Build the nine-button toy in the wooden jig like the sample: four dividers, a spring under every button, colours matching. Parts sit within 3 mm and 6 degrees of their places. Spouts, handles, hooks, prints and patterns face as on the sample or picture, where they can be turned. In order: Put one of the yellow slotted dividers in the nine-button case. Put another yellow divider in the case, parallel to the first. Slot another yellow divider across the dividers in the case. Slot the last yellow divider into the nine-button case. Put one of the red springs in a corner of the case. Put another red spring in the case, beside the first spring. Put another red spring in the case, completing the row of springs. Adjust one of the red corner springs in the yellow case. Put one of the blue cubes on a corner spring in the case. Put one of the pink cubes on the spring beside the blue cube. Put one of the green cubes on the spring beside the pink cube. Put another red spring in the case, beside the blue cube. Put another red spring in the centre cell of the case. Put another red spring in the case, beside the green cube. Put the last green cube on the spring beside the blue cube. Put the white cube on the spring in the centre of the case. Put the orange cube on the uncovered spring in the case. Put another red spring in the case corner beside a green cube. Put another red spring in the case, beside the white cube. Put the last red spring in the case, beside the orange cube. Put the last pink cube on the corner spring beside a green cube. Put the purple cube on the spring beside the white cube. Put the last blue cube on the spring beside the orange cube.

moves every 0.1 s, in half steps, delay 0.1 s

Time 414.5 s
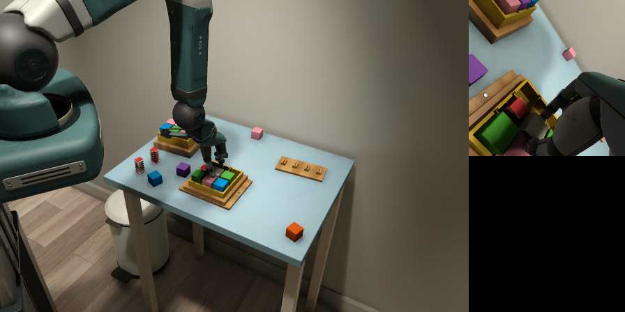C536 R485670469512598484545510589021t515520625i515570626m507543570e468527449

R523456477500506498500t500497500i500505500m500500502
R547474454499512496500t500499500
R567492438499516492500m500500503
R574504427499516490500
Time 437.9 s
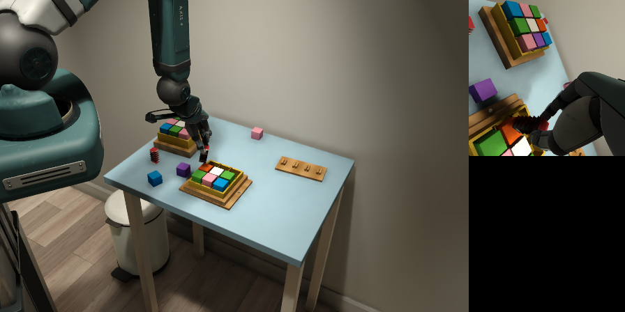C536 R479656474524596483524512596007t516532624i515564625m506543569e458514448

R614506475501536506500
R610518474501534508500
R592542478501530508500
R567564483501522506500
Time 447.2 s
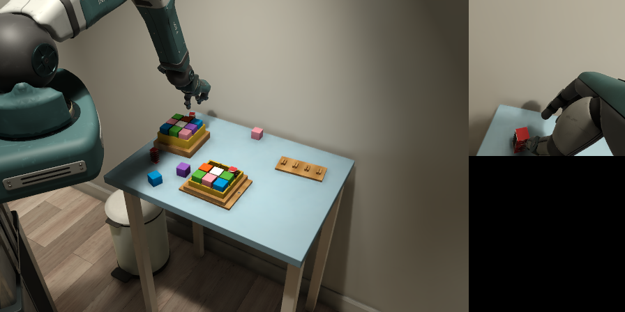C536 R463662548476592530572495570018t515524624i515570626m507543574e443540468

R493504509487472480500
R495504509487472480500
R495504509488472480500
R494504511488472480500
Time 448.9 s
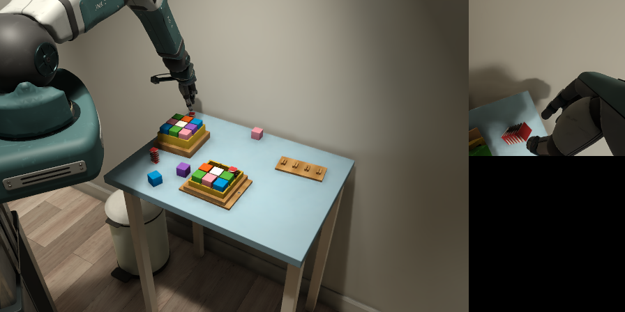C536 R460666553515599498509500600018t515524624i515570626m507543574e438546470

R500526500501504504500
R500534498501506504500
R500534500
R500530498500502502500
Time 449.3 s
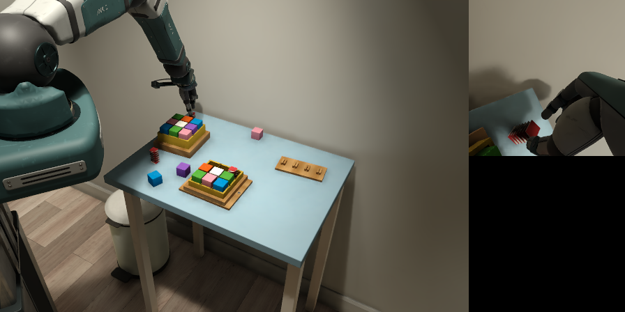C536 R460671553513599498512500599018t515524624i515570626m507543574e438550471

R500522500
R500510500
hold
hold
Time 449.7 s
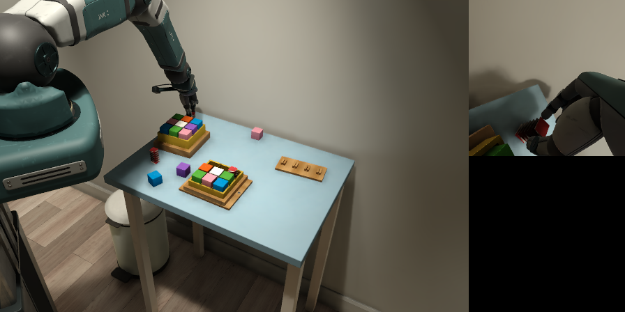C536 R460675553512599498512500599018t515524624i515570626m507543574e438555471

Rt500505500i500494500
hold
Rt500505500i500493500
Rt500504500i501493500
Rt500504500i501493500
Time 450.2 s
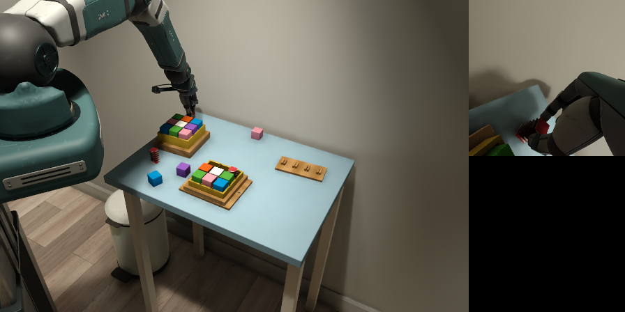C536 R460675553512599498512500599010t515528624i515564626m507543574e438555471

Rt500499500i500498499
Rt500504499i500495498m500500499
Rm500500497
Rt501507499i501495499
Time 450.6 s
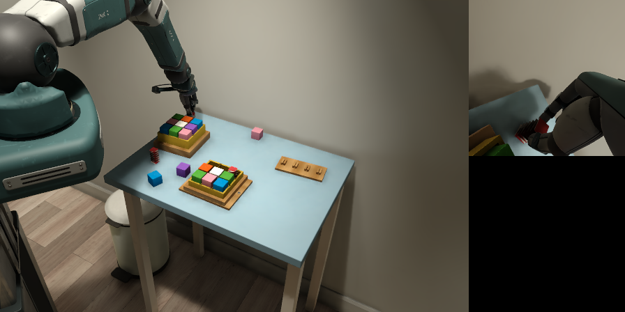C536 R460675553512599498512500599009t515528625i515561626m507543574e438555471

Rm500500497
Rt501505499m500500497
hold
hold
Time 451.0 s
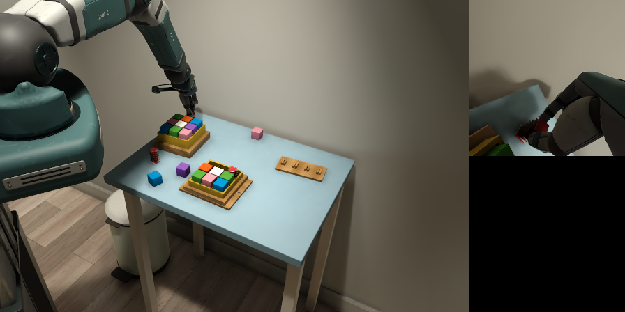C536 R460675553512599498512500599008t515529625i516561626m507543570e438555471

R500478500
R500450498
R503424492
R506412483
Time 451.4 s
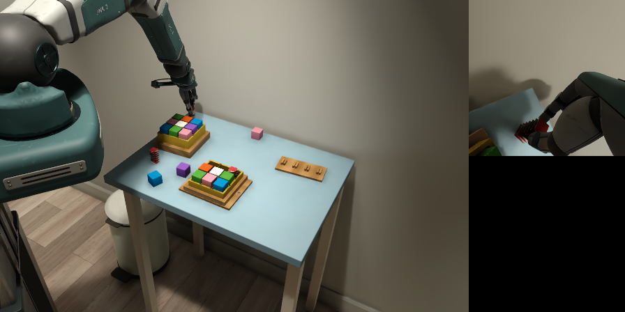C536 R460668553512599498512500599008t516529625i516561626m507543569e438550471

R515416460500504500500
R525436435500506500500
R533464416500508500500
R537490404498510500500
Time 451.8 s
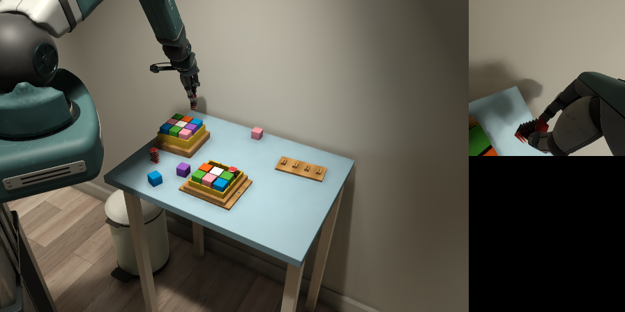C536 R464653543513599499515499599008t516529625i516561626m507543569e439531466

R539506400498512500500
R539510400500512500500
R539512400500514500500
R540512398498514500500
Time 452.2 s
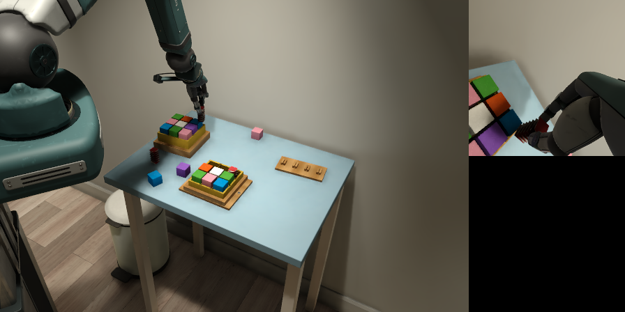C536 R472654522513599498524499597008t516529625i516561626m507543569e445522461

R540512398498514500500
R540512398498516498500
R542512399500518498500
R541512401500518500500
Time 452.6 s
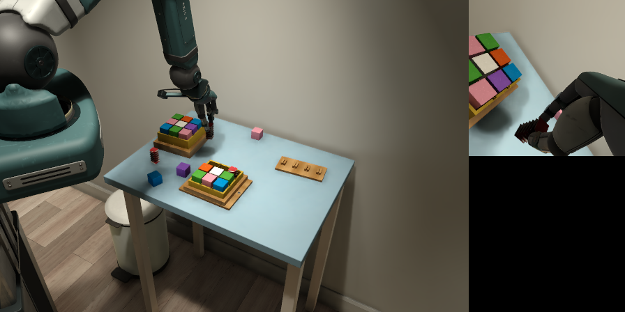C536 R479656501513599496535499594008t516529625i516561626m507543569e452519455

R539512402498518500500
R536510408498518500500
R530508425498514500500
R521506446500510498500
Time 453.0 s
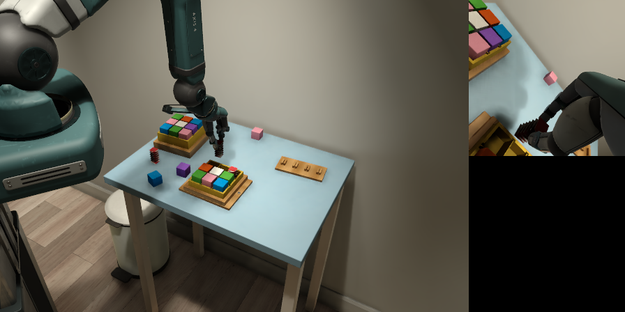C536 R486658482513599494547499588008t516529625i516561626m507543569e461518449

R512504469500506500500
hold
R502500498498500500500
R502500500
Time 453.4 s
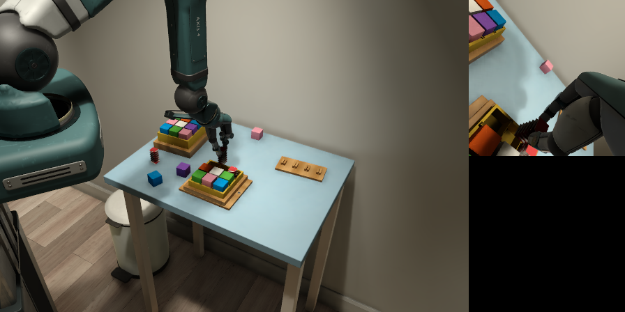C536 R488659477513599493550499587008t516529625i516561626m507543569e464519446

R502504498
R501518496500502502500i500496499
R499534494500504502500t500504499i500497499
R499548496m500500501
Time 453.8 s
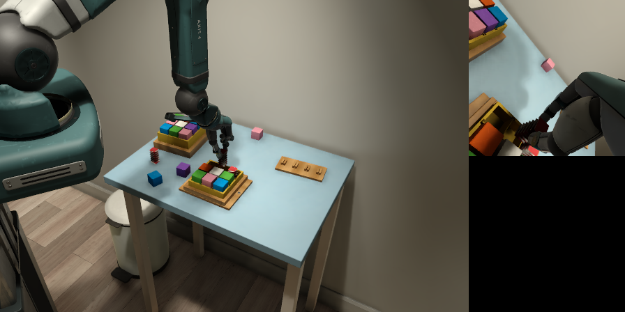C536 R489661476512599493551500586008t516529625i516561626m507543569e465520447

R500554498
R502548502t500503499
R502534502i500497499
R500518502t500501500i500499500
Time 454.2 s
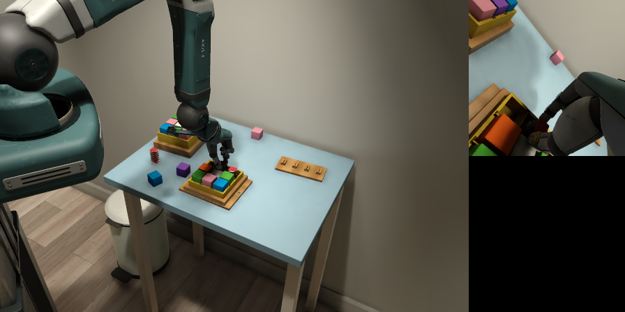C536 R489672476512599493551500586008t515529624i515561626m507543570e468530450

R500506502t500499500i500501500
Rt500497500i500503500
hold
hold
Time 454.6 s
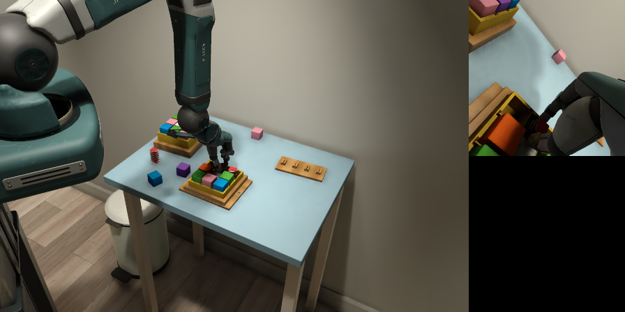C536 R489673476512599493551500586011t515527624i515563626m507543570e468532450

hold
hold
hold
Rt501499500
hold
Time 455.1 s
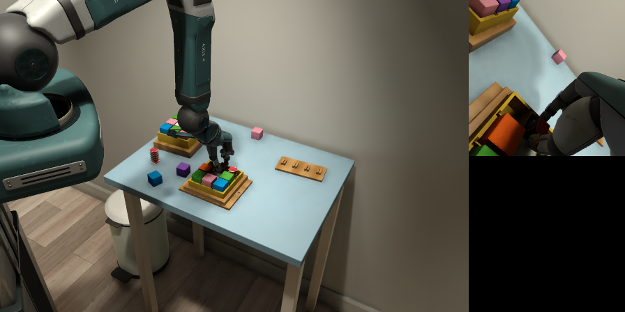C536 R489673476512599493551500586012t515526624i515564626m507543570e468532450

hold
hold
R500476500
R496454501502500500500t500494501i500506500m500500501
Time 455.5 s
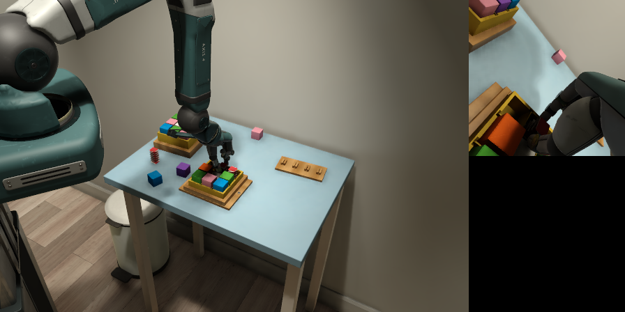C536 R489673476512599493551500586013t516526624i515564626m507543570e468532450

R470454510503500504500m500500502
R441468520505498507500t499498500
R418484527507496511500t499502500m499500502
R405494532508498513500m499500502
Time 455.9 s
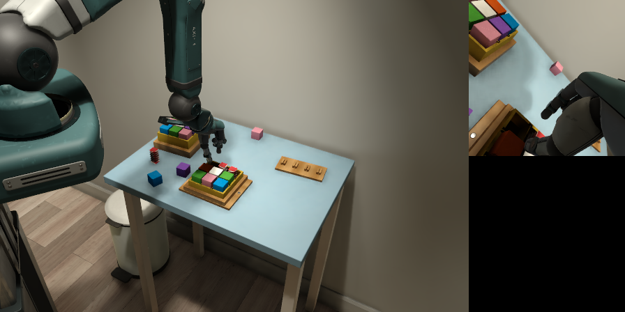C536 R481664479509600496550499586020t516522625i515570626m507543571e463524450

R399502533510498513500t500502500m500500502
R399504535510496515500m500500502
R399504535508496515500
R400502535508496515500
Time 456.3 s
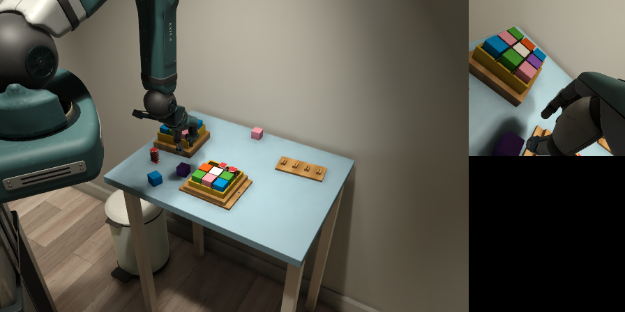C536 R460664486499600502549499587018t515524625i516570626m506543574e452524458

R403502533508496515500
R407502532506496515500
R424502526504496513500
R445502519503498510500
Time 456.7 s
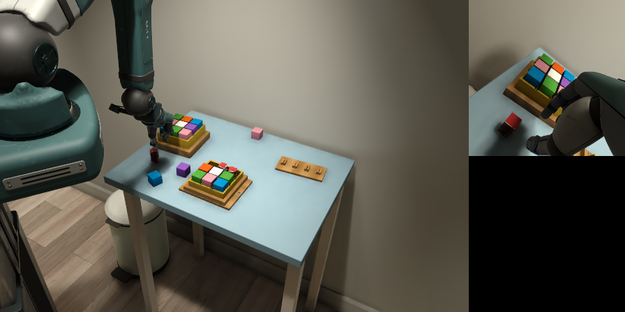C536 R440665493488599507546499589018t515524625i516570626m506543574e439525464

R470502510
R488500502
hold
hold
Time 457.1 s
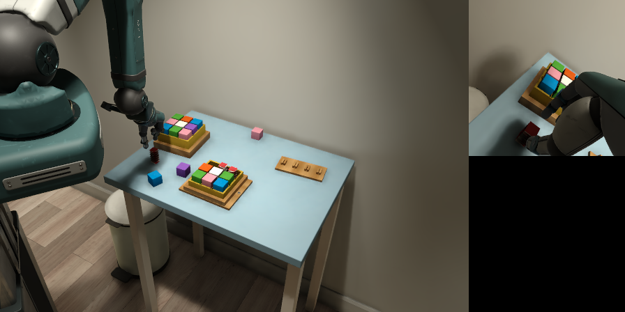C536 R435665495484598508546500589018t515524625i516570626m506543574e434526466

R505512507502504502500
R508526513503510506500
R509536511505512507500
R505538507505510505500
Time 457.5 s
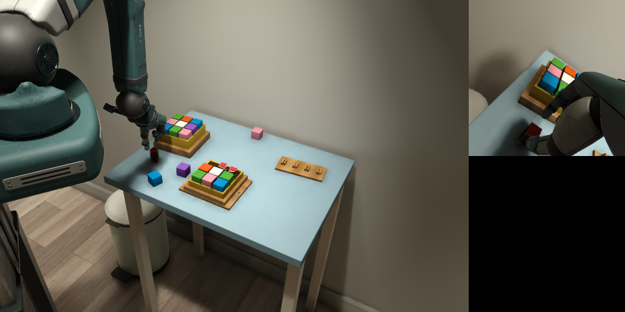C536 R436669497482598510550500587018t515524625i516570626m506543574e434528467

R504532503
R502524500500502502500
R502512500
R500504500500500500500
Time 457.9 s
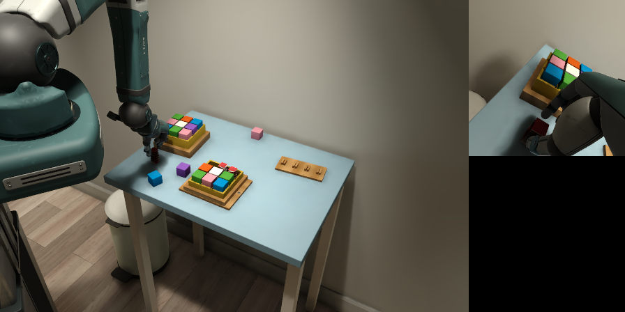C536 R436675498480597512553500585018t515524625i516570626m506543574e435536469

hold
Rt500507500i500494500
hold
Ri500494500
Rt500506500i500493500
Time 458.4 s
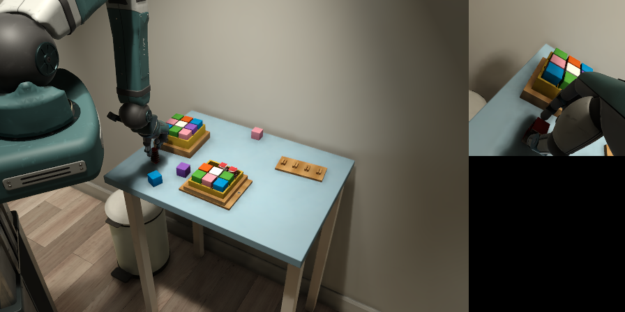C536 R436675498481597512553500585011t515528625i516566626m506543574e435536469

Rt500506500i500493500
Rt500502499i500497499
Rt500505498i500495498m500500498
Rm500500497
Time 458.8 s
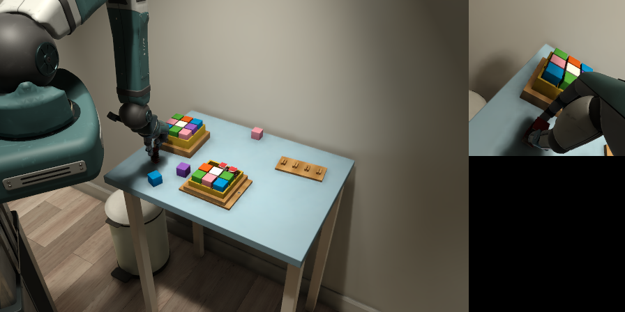C536 R436675498481597512553500585007t515531626i515563627m506543574e435536469

hold
Ri501496499m500500497
hold
Rm500500497
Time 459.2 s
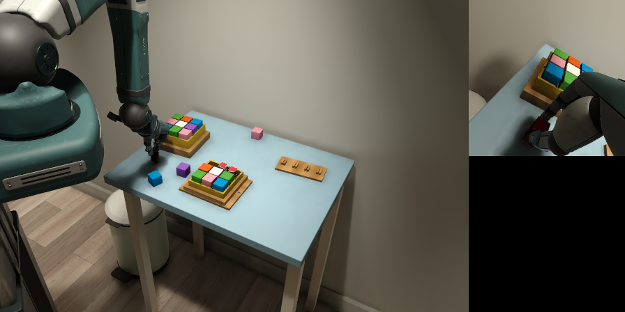C536 R436675498481597512553500585007t515531625i515563626m506544571e435536469

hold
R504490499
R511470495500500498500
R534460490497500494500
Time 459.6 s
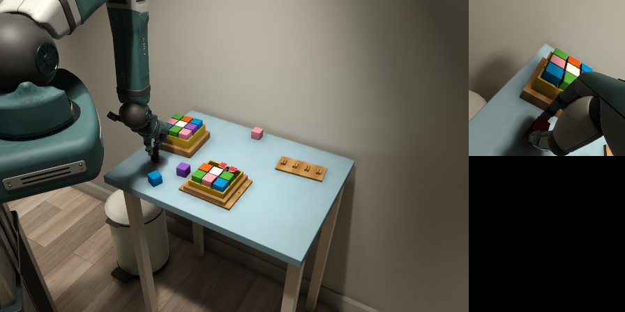C536 R436674498481597512553500585007t515531625i516563626m506544569e436536469

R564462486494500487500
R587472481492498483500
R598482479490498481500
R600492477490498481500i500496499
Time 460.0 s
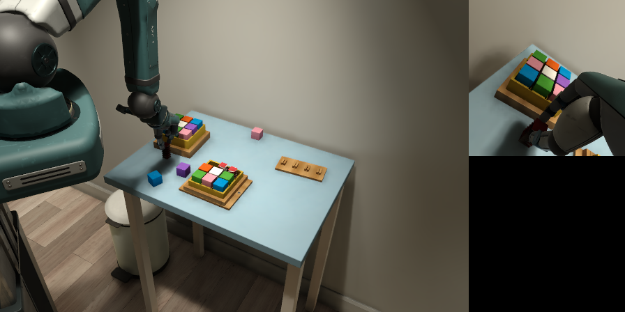C536 R448667495489599509552499585004t515533624i516561625m506544568e443527464

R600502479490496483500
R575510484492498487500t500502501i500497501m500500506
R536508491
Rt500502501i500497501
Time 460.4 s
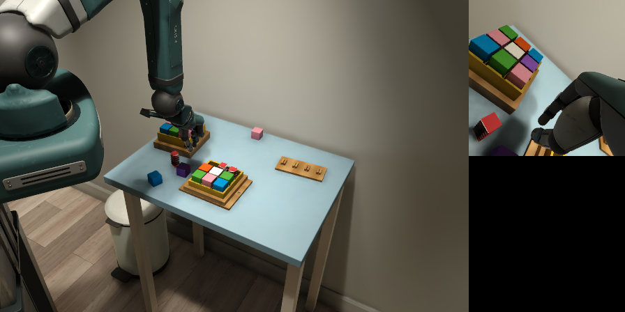C536 R467667491500600502550498587000t515536624i516557625m506543569e454527458

Rt500504500i501494500
R496500499502504502500t500492500i500505500
R486498498509514509500t500486500i499515499
R474494497514522516500
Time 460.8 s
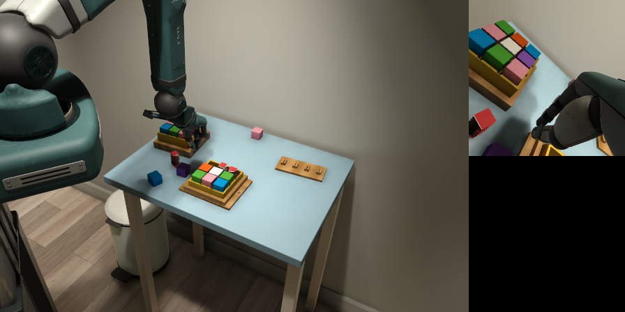C536 R468667490500600502551498586000t515538625i517554626m506543574e454527458

R470492496516526518500
R470494496515526520500
R470494498517526520500i500501500
R468494496517526520500
